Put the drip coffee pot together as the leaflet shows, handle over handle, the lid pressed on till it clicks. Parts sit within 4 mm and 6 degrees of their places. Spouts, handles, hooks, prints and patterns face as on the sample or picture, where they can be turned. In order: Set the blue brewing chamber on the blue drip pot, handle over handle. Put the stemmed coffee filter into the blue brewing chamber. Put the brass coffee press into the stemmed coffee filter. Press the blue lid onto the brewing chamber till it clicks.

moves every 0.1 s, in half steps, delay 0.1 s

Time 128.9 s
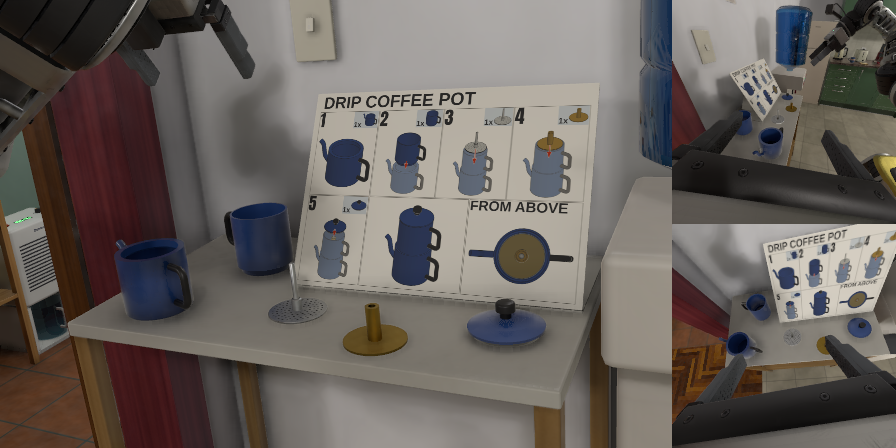C517 R461517460523575561594499465110e464492358 L372521508595524478474517405110e283563493

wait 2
R504504500499502502500e507506504
R508508503500504504500e518516509
R513514506500504504500e527526517
R518518509498506506500e536534525
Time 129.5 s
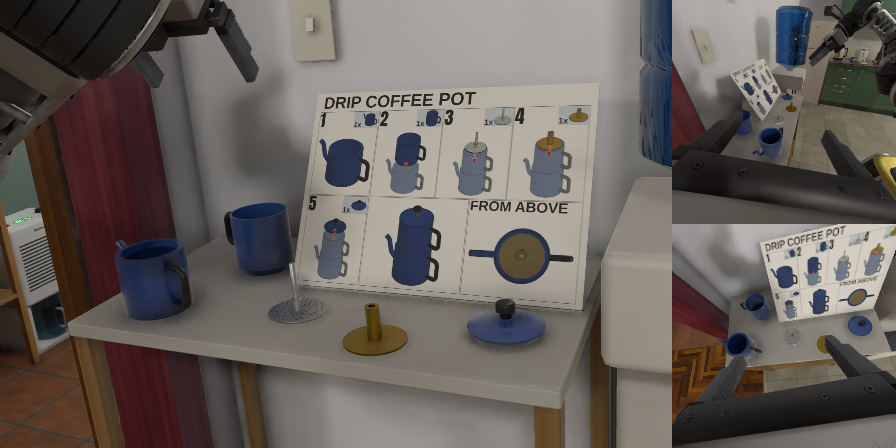C517 R462519460523576561593501463110e467496359 L372521508595524478474517405110e283563493

R520524513497508508500e542542534
R520530517495510508500e549548546
R518534521493510507500e551552558
R516534527493512507500e549554564
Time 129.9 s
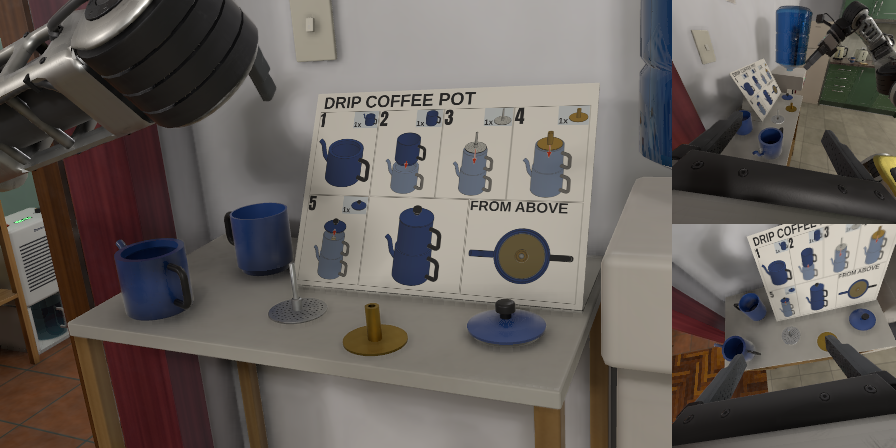C517 R466525464522580556590506457110e477506369 L372521508595524478474517405110e283563493

R512534534494512506500e544554576
R507534538493512503500e541552585
R500532540493512500500
R496526540494512498500
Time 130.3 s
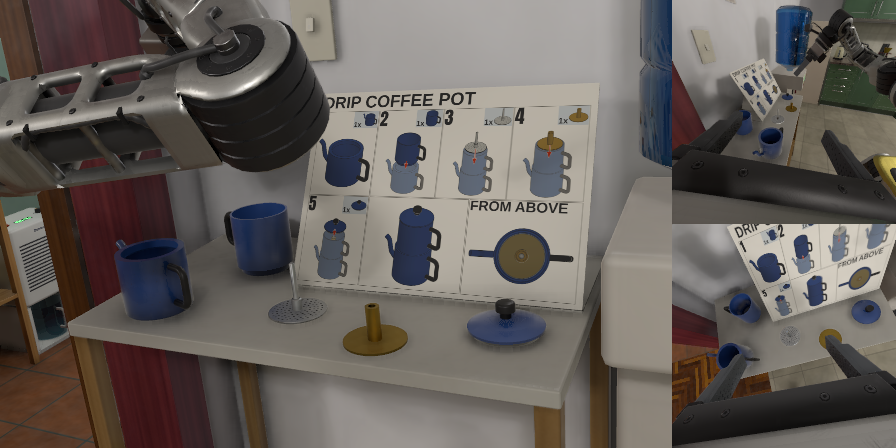C517 R468532472524583550586506449110e486517387 L372521508595524478474517405110e283563493

R491522540495510497500e516532583 Le500500500
R488516537496508495500e509522579
R487510532499508494500
R488506526499508494500
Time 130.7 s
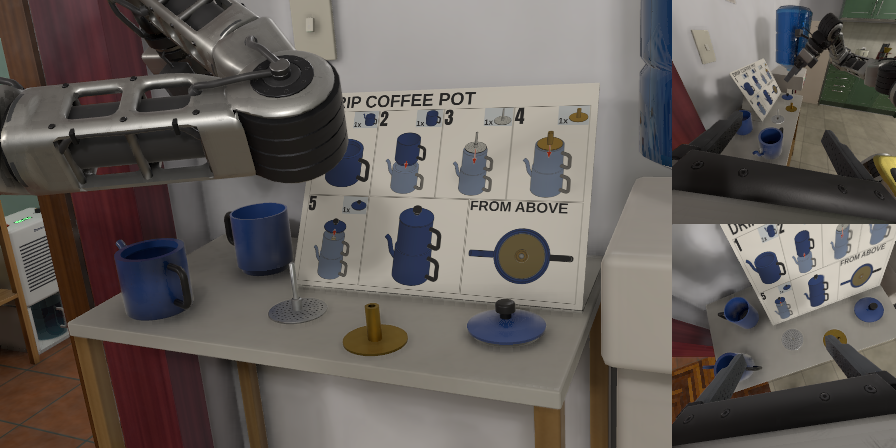C517 R466536480530584546582502443110e488523404 L372521508595524478474517405110e283563493

R490504520
R493502515499502497500
hold
hold
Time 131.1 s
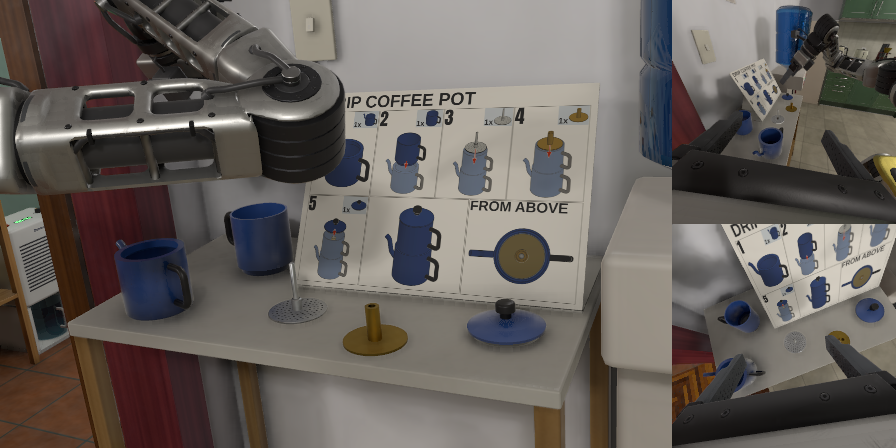C517 R464537483533583544580499441110e488525411 L372521508595524478474517405110e283563493

hold
R502524501495508504500
R506550506489514510500
R511570509484520514500
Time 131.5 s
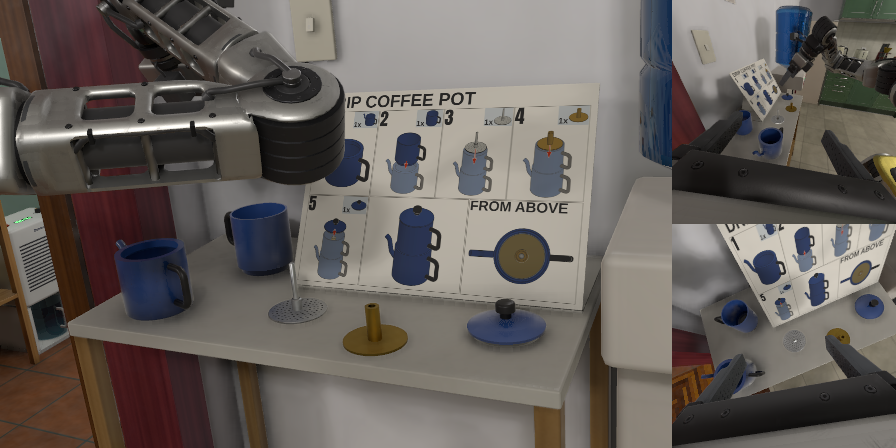C517 R465542484533586539577500436110e488526412 L372521508595524478474517405110e283563493

R511578512480524516500
R510578514482526517500
R510572518484526518500
R509566520485528519500
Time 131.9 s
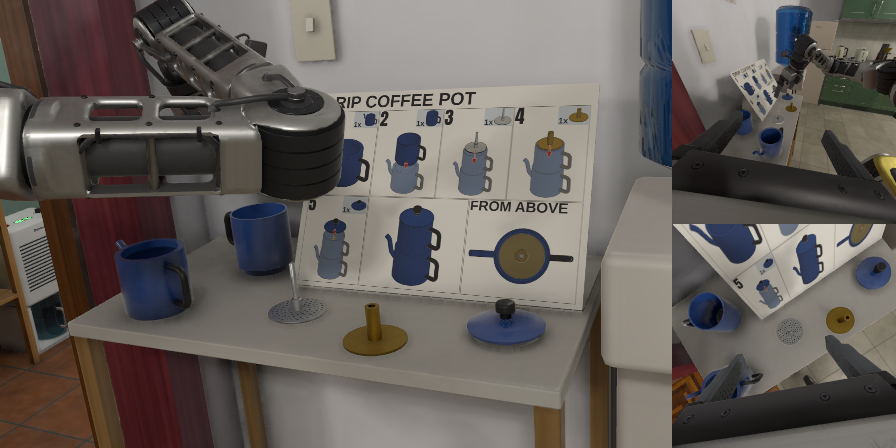C517 R467558487527594522564500423110e487532416 L372521508595524478474517405110e283563493

R508560524485528519500
R507552530488528519500
R505546534490530520500
R505536537491530518500
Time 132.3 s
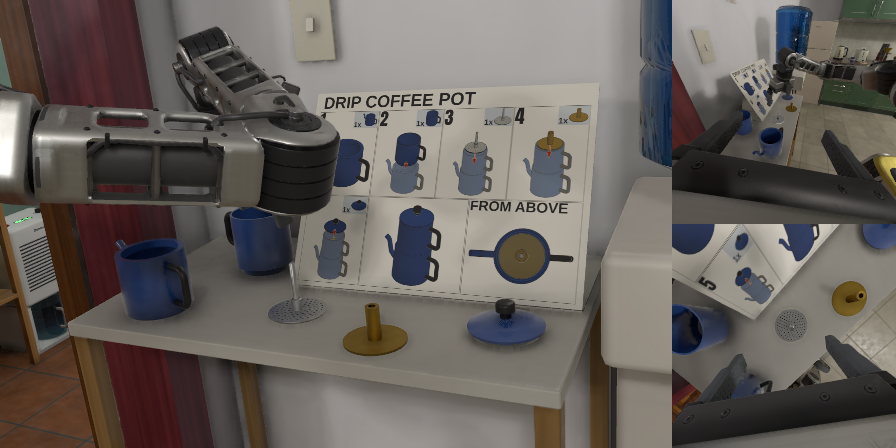C517 R469569492517598509548499412110e485536422 L372521508595524478474517405110e283563493

R505526544493530519500e487498544
R504514550494532517500e486486548
R505502555496532514500
R501494562499534513500
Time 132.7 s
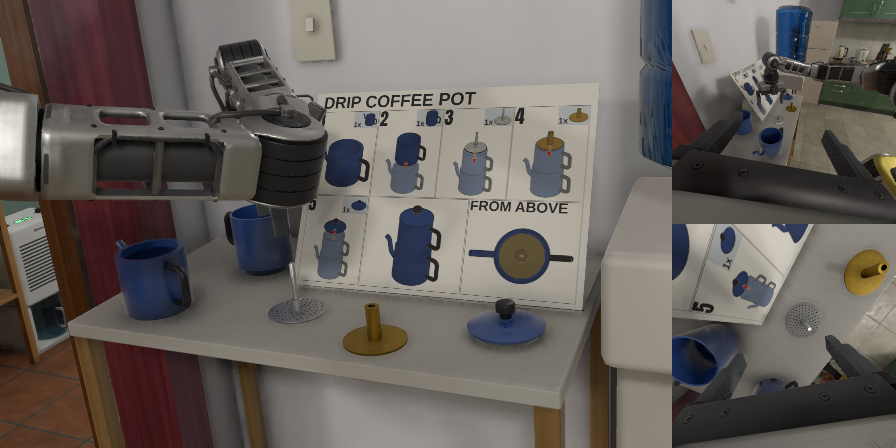C517 R470574504503600500522499403110e481536435 L372521508595524478474517405110e283563493

R499488565500534512500
R496486566499534509500
R492490564501536506500
R486494562502538501500
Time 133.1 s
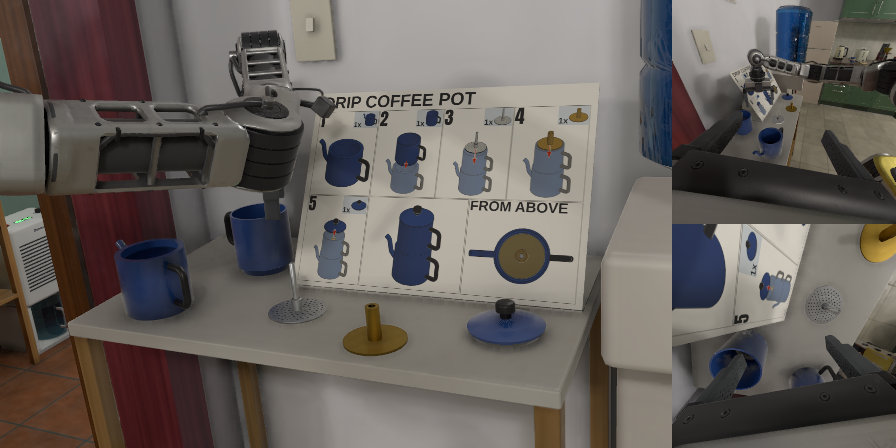C517 R469572518495600499496499400110e473534448 L372521508595524478474517405110e283563493

R483498560501536498500
R479502560500536496500
R475506555500536493500
R474508548498534492500
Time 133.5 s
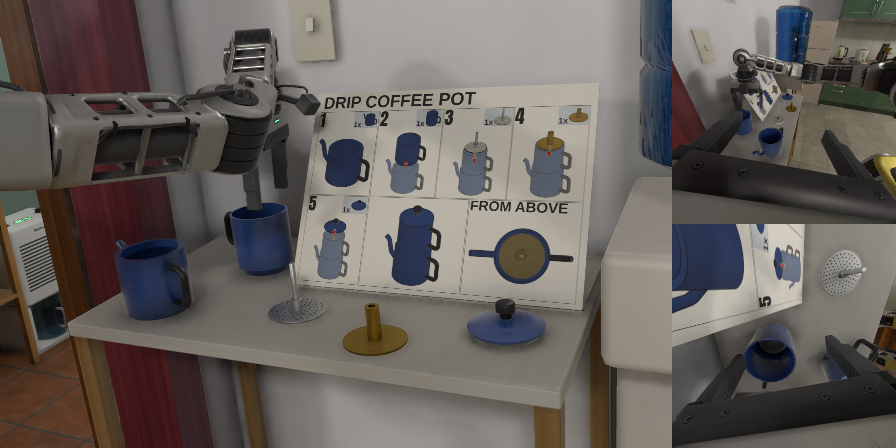C517 R465572531498600500468499405110e463532460 L372521508595524478474517405110e283563493

R474510540496530491500
R478510531496522491500
R485508519498514492500
R493504507
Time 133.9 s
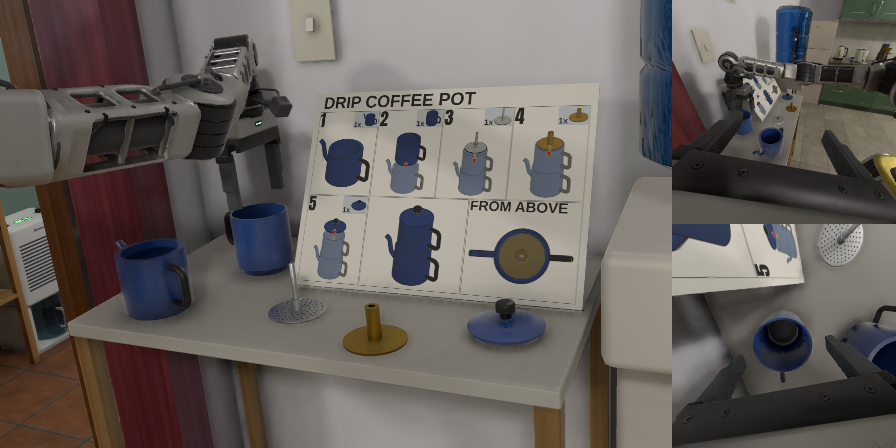C517 R460574538504600497452500412110e454529468 L372521508595524478474517405110e283563493

R496500502500502500500
R500500500
hold
R500504500
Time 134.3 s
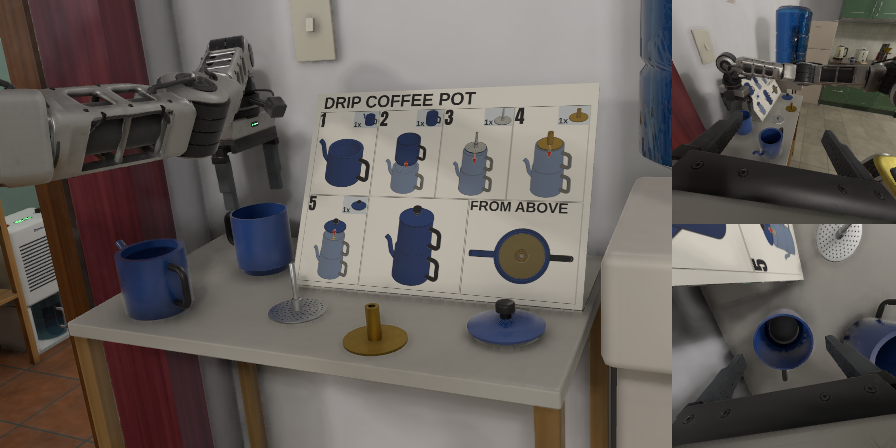C517 R460574538504600497451499413110e453529468 L372521508595524478474517405110e283563493

R502522501
R502542501
R501556498
R501556498
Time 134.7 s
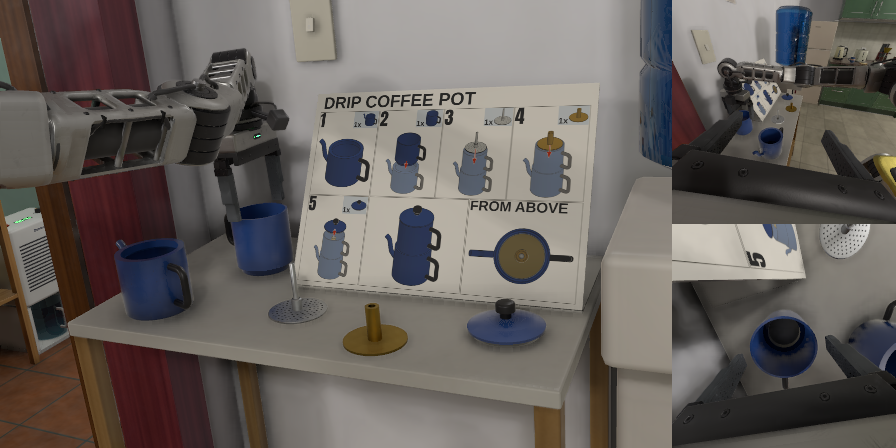C517 R460582538504600497451499413110e453533468 L372521508595524478474517405110e283563493

R503548499
R502534501
R499518502
hold
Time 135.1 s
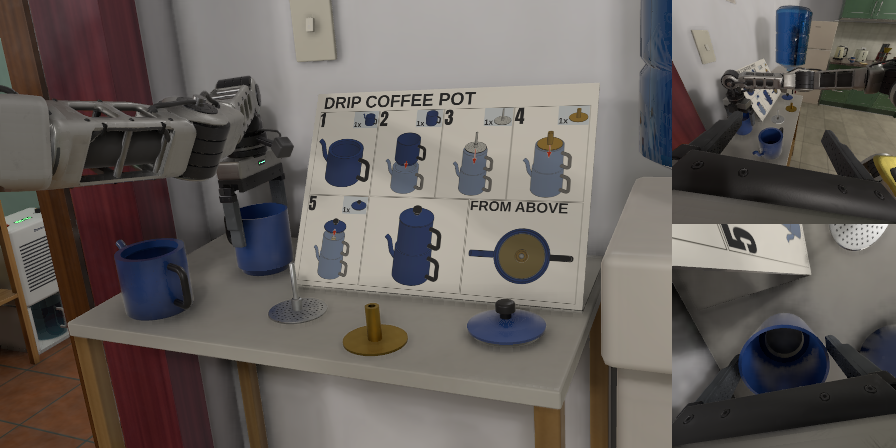C517 R460590538504600497451499413110e452536468 L372521508595524478474517405110e283563493

R500500500
R500500500500500500460
R500500500500500500460
R500500500500500500460
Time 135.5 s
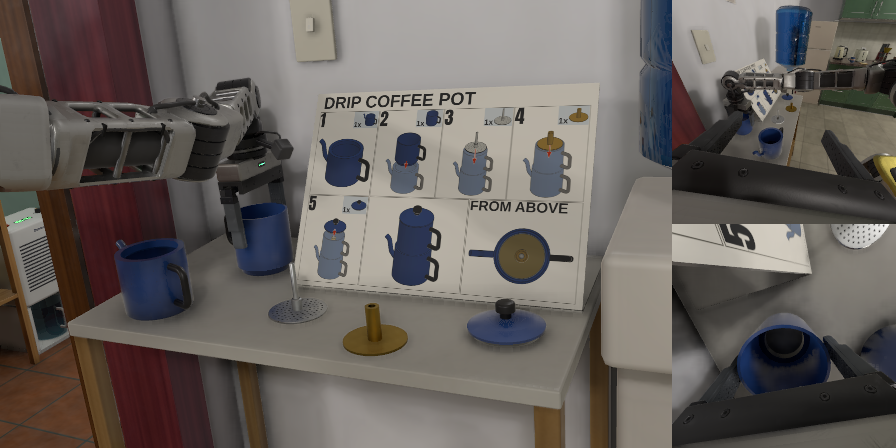C517 R460590538504600497451499413091e452536468 L372521508595524478474517405110e283563493

R500500500500500500490
R500500500500500500490
R500500500500500500490
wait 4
R499480497500494500500
R496462495500484500500
R494458494500474500500
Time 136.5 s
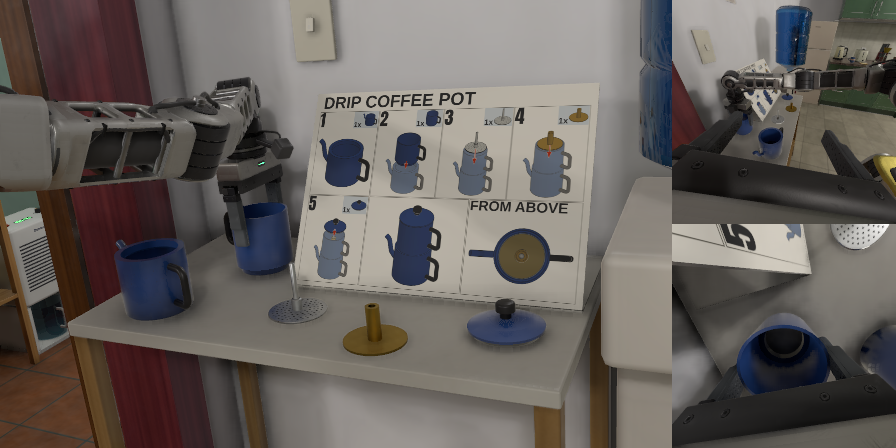C517 R460587538504600497454500411091e454535467 L372521508595524478474517405110e283563493

R491464492500466500500
R489470491500464500500
R491472492500464500500
R491474492500464500500
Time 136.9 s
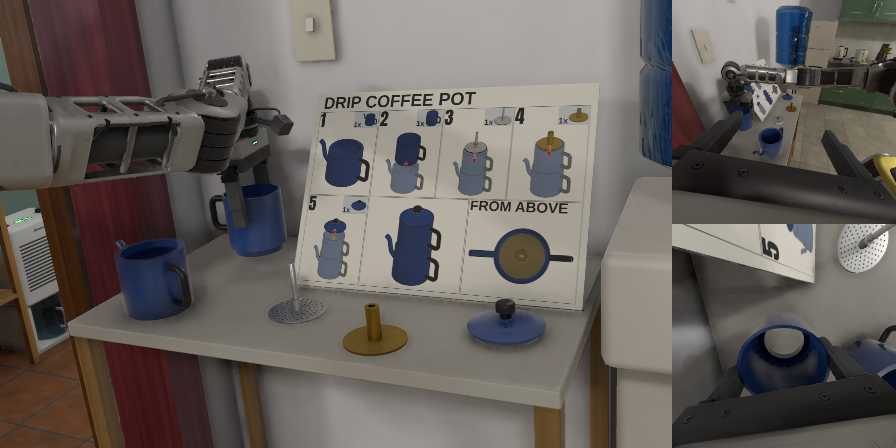C517 R458580536505600499478500403091e457533465 L372521508595524478474517405110e283563493

R491476492500462500500
R489476491500462500500
R489476491500464500500
R489478491500464500500
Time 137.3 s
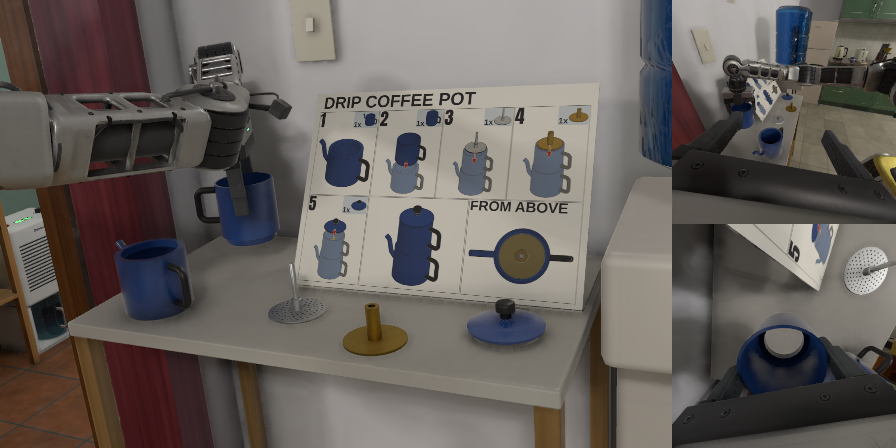C517 R456574534505600500506500400091e460532463 L372521508595524478474517405110e283563493

R488478490499464502500
R488480490499464502500
R488480490500464500500
R486480489500462500500
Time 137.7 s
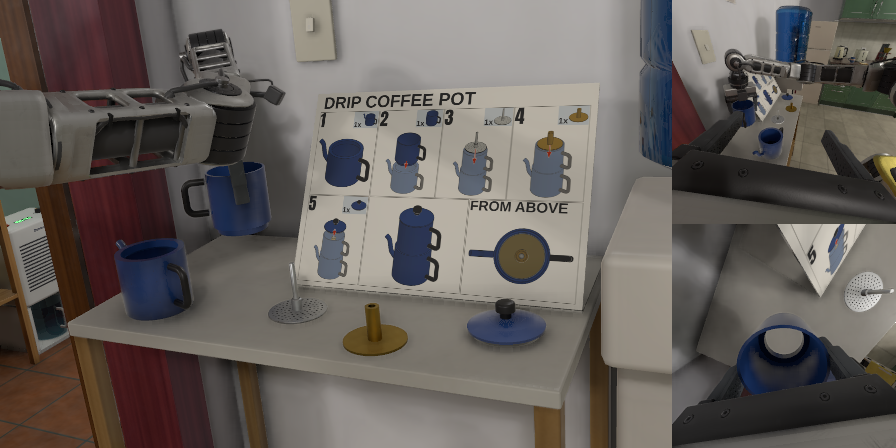C517 R453570532505600501533500406091e462530461 L372521508595524478474517405110e283563493

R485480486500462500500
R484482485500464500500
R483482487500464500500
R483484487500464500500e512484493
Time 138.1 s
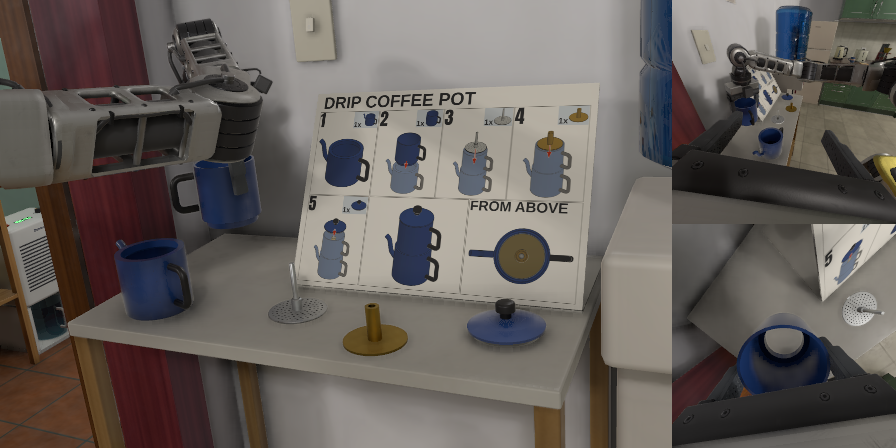C517 R450566529504600503559500419091e465529460 L372521508595524478474517405110e283563493

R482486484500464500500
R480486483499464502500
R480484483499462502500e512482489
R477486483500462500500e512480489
